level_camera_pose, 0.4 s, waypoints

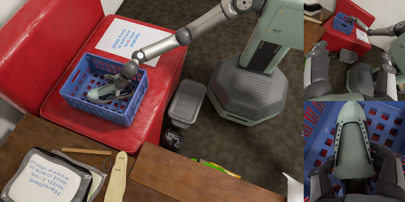R -286 1121 646, -55 83 -7, -13 -1 99, 70, tips 0 -47 145, 23 42 147, 0 40 147, -23 37 147. L 567 800 329, -82 27 50, 39 -38 84, 126, tips 0 76 145, 23 -74 147, 0 -74 147, -23 -74 147. Camera 1596, -4 89 45, 100 5 0
R428780412445583493487499599070t500500500i500500500m500500500r500500500 L642700332418527550539462584126t500500500i500500500m500500500r500500500

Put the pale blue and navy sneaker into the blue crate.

R428780412445583493488500599079t500495500i500508500m500508500r500510500
